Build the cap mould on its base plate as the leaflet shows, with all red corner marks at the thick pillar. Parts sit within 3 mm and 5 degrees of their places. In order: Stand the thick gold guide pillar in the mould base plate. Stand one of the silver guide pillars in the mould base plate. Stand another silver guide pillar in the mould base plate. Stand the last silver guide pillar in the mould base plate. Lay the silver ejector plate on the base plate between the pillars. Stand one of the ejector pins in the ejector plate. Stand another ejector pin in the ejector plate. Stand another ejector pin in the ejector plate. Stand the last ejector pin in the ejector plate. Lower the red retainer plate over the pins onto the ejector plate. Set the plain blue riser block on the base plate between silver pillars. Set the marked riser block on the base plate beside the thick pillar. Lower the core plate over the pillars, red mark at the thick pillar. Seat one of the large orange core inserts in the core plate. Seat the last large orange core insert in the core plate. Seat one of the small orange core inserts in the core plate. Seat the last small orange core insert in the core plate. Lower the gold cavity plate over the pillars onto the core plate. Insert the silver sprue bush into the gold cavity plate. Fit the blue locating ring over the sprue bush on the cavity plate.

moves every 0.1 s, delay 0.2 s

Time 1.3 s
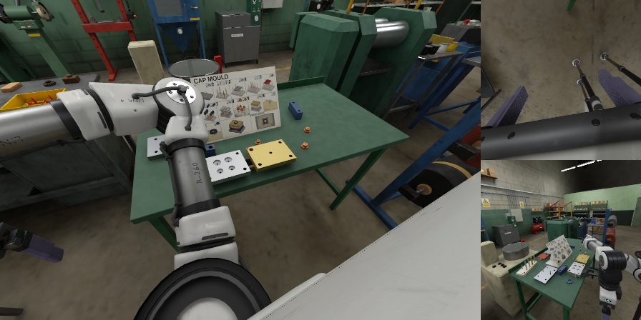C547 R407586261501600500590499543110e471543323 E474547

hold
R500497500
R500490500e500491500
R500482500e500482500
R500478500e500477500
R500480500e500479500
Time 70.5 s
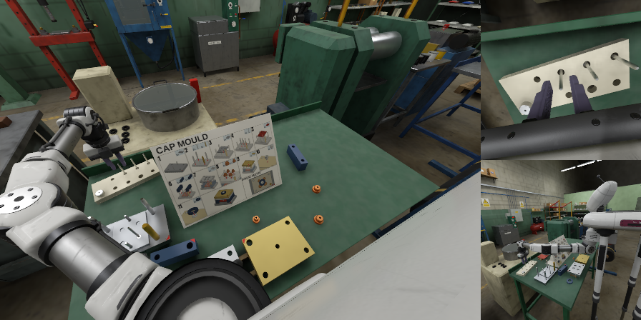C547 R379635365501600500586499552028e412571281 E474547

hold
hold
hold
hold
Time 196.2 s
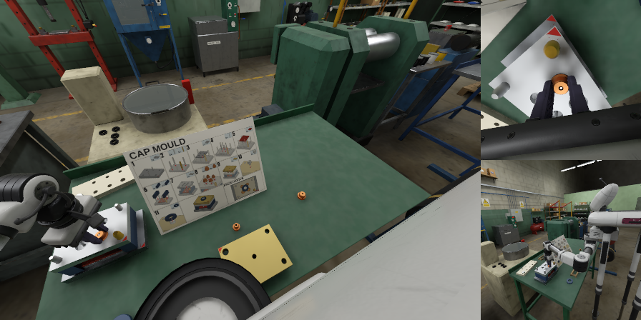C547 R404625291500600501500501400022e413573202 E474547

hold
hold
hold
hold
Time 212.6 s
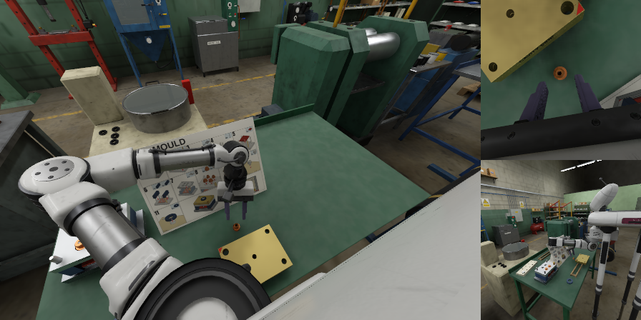C547 R499640307500591460400500499042e420566293 E474547

R500517489500500500460
R500513494500500500460e501503501
R500506497500500500460e503500502
hold
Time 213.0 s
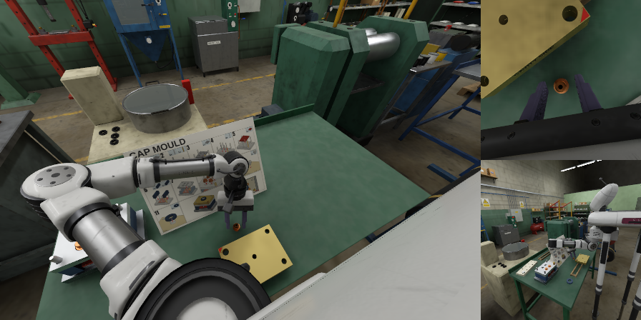C547 R499646303500591459400500499042e419569292 E474547

hold
R500500500500500500470
hold
hold
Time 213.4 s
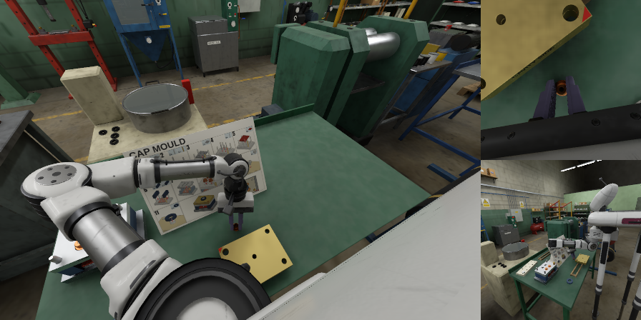C547 R499645303500591459400500499016e419568292 E474547

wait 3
R499487500
R498473500500498500500
R492460500500493500500e491477480
R486452499500488500500e489472470
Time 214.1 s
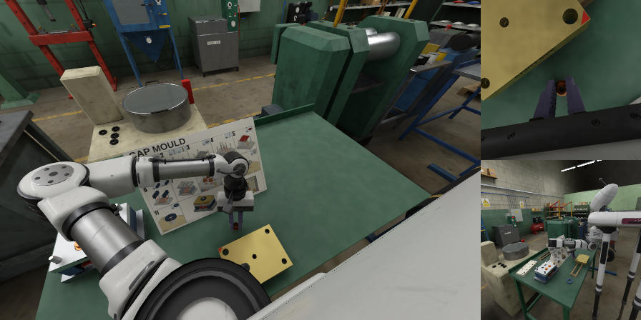C547 R499640303500592460400500498016e418566290 E474547

R481448499499484500500e486472461
R478449499499482500500e485475455
R474452499499481500500e487478452
R472456499500480500500e490480450
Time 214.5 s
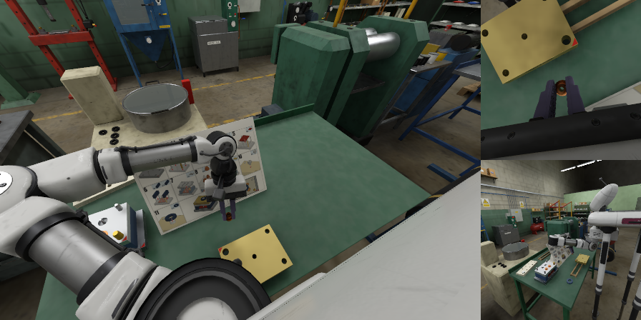C547 R492620303509592461403500478016e413555275 E474547

R468462499500480500500e492485449
R464468498499480500500e494489450
R460474499499480499500e496494451
R456480499500480500500e498497453
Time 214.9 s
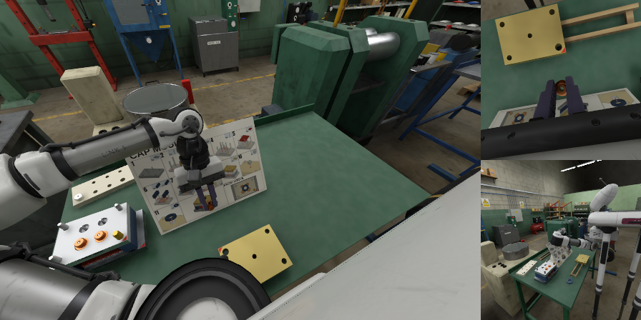C547 R478603303519592465413500451016e409548254 E474547

R451488498500480500500e500501456
R448494498500480500500e501503458
R445498498500480501500e502505463
R444499499500480501500e503504468
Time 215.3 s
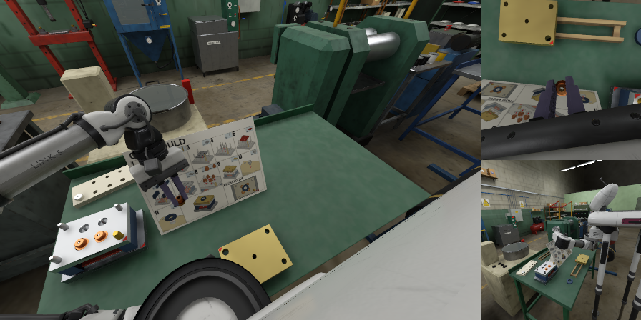C547 R456597302531591473434500425016e408548235 E474547

R444501499500480501500e503505474
R444502498500481500500e504503478
R445504499500481500500e503504483
R445506499500480501500e502505487
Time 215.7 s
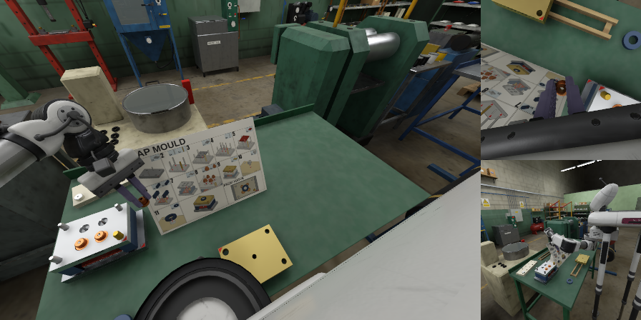C547 R433597302537591483458500409016e409550223 E474547

R447509499500480501500e500508491
R450513499500480501500e500508492
R455519500500482501500e499510494
R460525500500484501500e498512497
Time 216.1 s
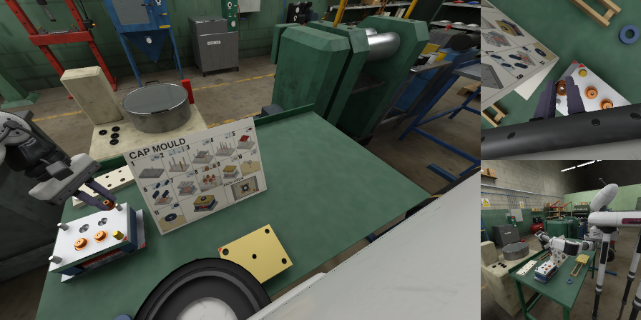C547 R413601302540591493482500402016e410553218 E474547

R472529500500488501500e497514498
R484528501500493501500e497514499
R494518501e498509500
R498507501500499500500e500503499
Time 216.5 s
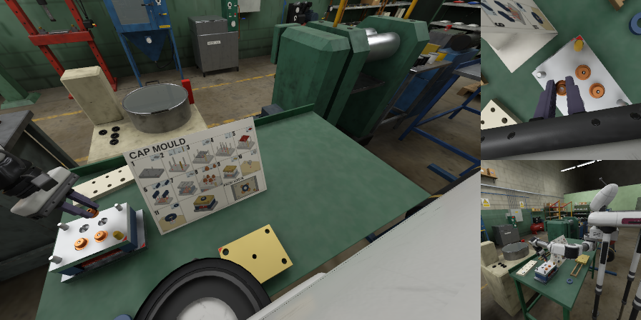C547 R401612302540592500500500400016e409559217 E474547

hold
hold
R501506500
R502512500
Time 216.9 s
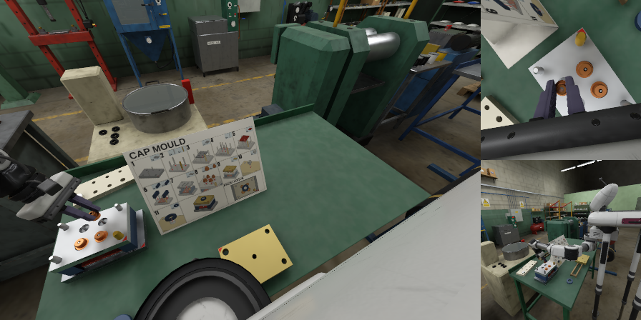C547 R400614302540592500501500400016e409560217 E474547

R502514500
R501513500
R500512500
R500511500
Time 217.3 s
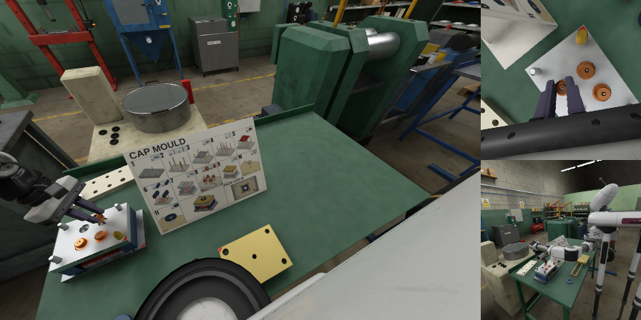C547 R401619302540592500501500400016e408563217 E474547

R500511500e500502499
R500511500
R500507500
hold
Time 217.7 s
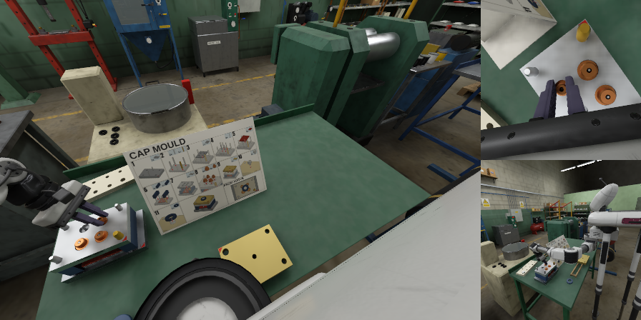C547 R401624302540591500501500400016e408565217 E474547

hold
R500502500500500500513
hold
hold
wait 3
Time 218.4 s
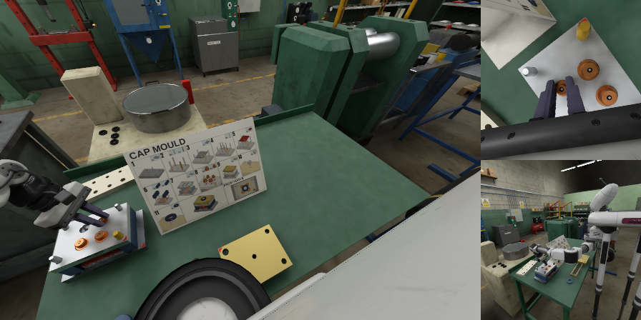C547 R401624302541591500500500400028e408565217 E474547

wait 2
R500489501500500500513
R500478503
R498473509500498501500e501484506
R495477516500495501500
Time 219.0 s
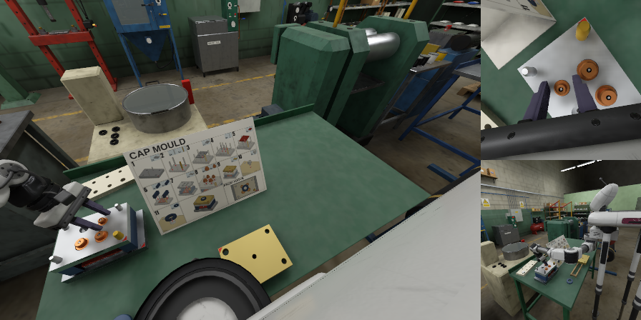C547 R401621302540591501501500400042e408563217 E474547

R490483531499492501500
R486489544499489501500e493494539
R483493553499486501500e494495545
R482496555499485502500e496496548
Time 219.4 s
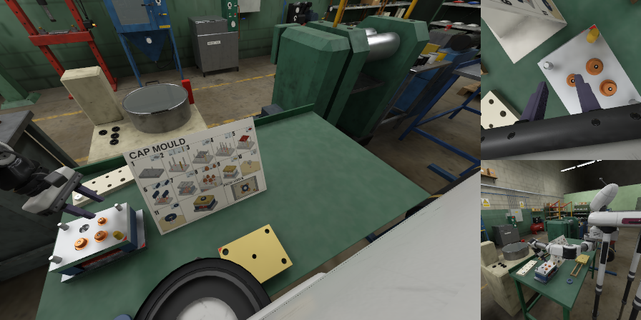C547 R397612314539592504511499401042e406559228 E474547

R483498556499484502500e498498550
R485499557498484502500e501501553
R493501557498483502500e504500550
R502503557499482503500
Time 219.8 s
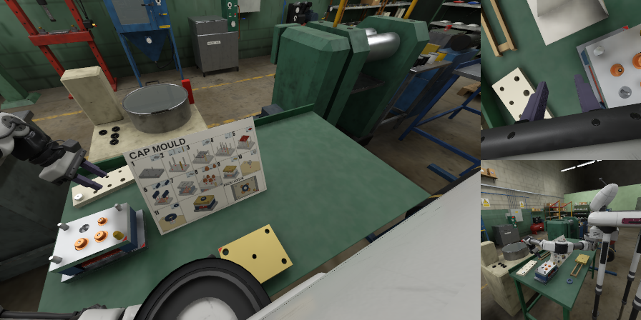C547 R391611335536593509530498405042e406558249 E474547

R515505553499482503500
R526506548499482503500e507496527
R537508542499483502500e507492519
R543509536499484502500
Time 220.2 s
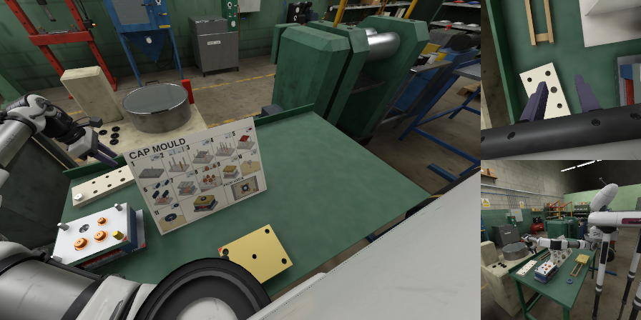C547 R395612357531594515553496415042e409558265 E474547

R547510531499485502500
R548510530499486502500e508492517
R548509529499486501500e510490521
R548509530499486501500e512491523
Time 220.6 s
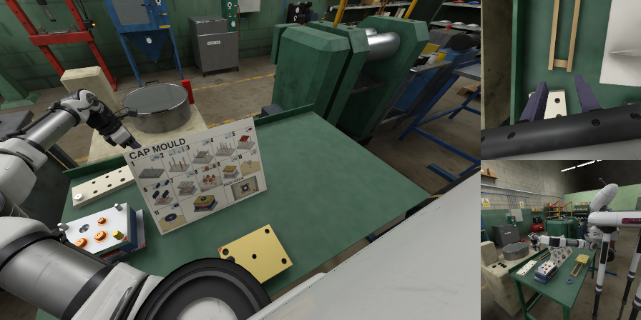C547 R413616372524595519571496430042e412555272 E474547

R548509529499485501500e514491527
R549510529499485502500e517492530
R548509529499486502500e520492532
R548509529499486501500e523493534
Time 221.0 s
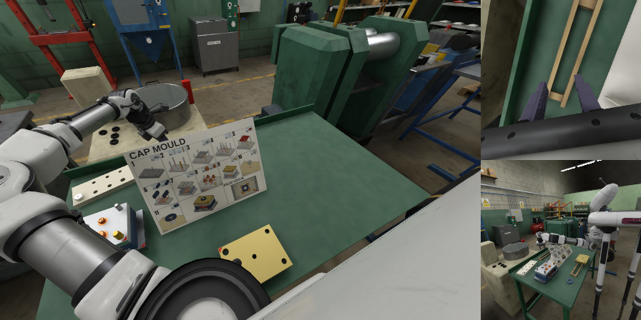C547 R433620384518596521584496446042e418551283 E474547

R548509530499486501500e526495535
R548509530499486501500e529497536
R548508529499485502500e532499536
R548509529499485502500e535501536
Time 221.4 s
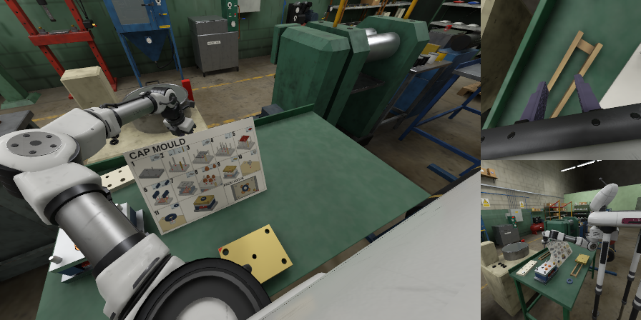C547 R454624396512597522593497464042e429549298 E474547

R548510529499486501500e538504536
R547511529499486501500e541507535
R544515527499487501500e541512532
R540518525500488501500
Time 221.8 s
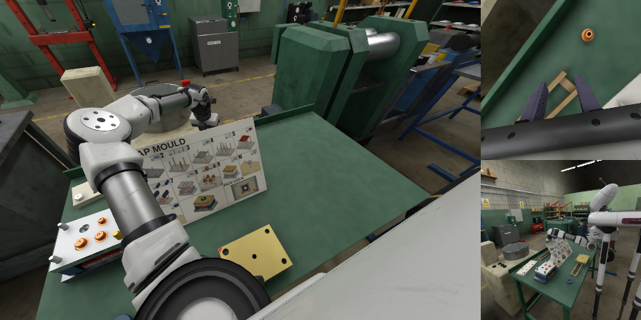C547 R474628407505597522599498485042e445551313 E474547

R527520519500492501500
R515518513500496501500
R505511506
hold
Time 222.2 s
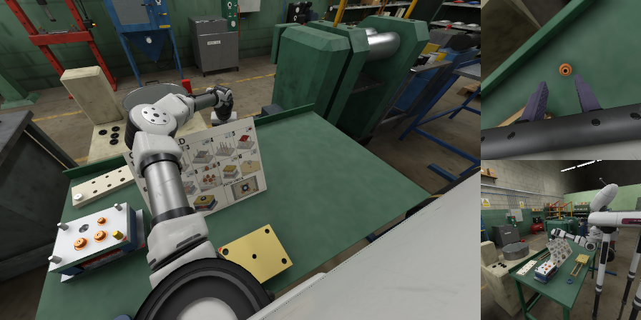C547 R489636417500598521600500500042e458558322 E474547

R500500500
hold
hold
Re506489500
Re511483501
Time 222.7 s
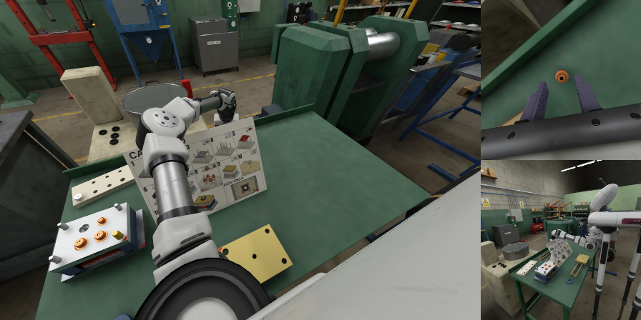C547 R489637417500598521600500500042e458558323 E474547

Re513482501
R500499500e513485501
Re512486500
hold
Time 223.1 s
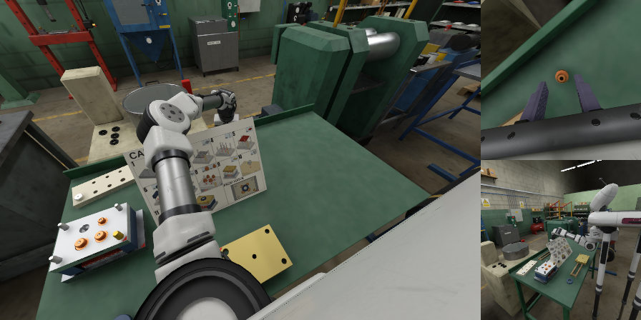C547 R489638417500598521600500500042e463552323 E474547

hold
hold
R500508501
R500516502e496516503
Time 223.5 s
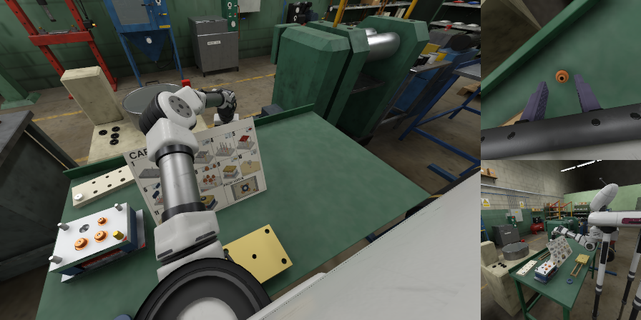C547 R489638417500598521600500500042e465550323 E474547

R501521503e495522504
R499519504500499499460e495522504
R500513503500499499460e497515502
R500506501500500500460e497510501
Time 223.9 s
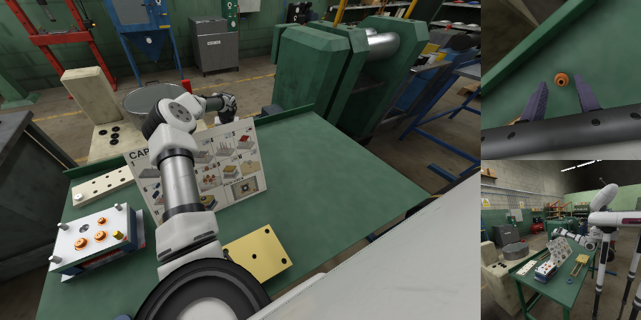C547 R489645418500598521600500500042e464557325 E474547

R500501500500500501467
R499501500500500500500
hold
hold
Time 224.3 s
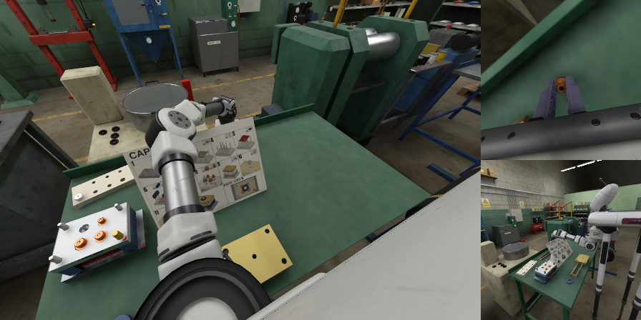C547 R489646419500598521600500501016e463560325 E474547

hold
hold
R499490499
R496479497500501500500e489493494
R486472492500503500500
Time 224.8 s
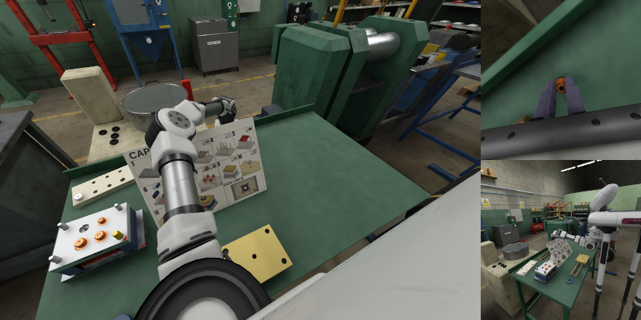C547 R489644418500598521600499500016e462559325 E474547

R475475484500505500500
R464478478500507500500
R457482473499508500500
R452484471499509500500
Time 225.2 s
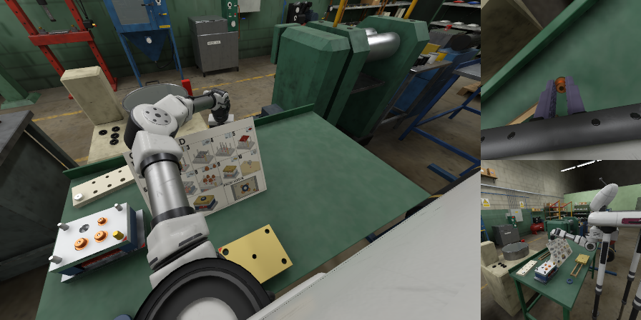C547 R477633412502598521600500492016e451553318 E474547

R452485470499509500500
R452485470500509500500
R452486470500509500500
R452487470499510500500
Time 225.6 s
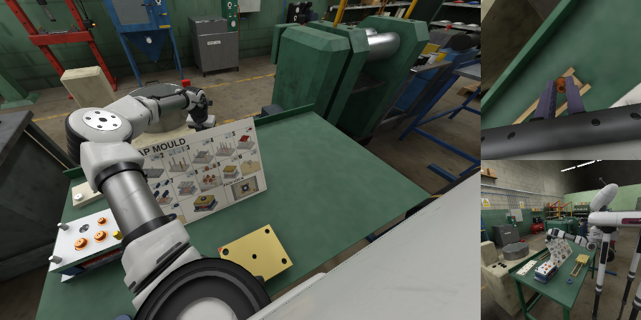C547 R457627400504598521598500479016e435549304 E474547

R453487470499510500500e471504465
R453486470499509500500
R452486470499509500500
R452486470499509500500e481501467
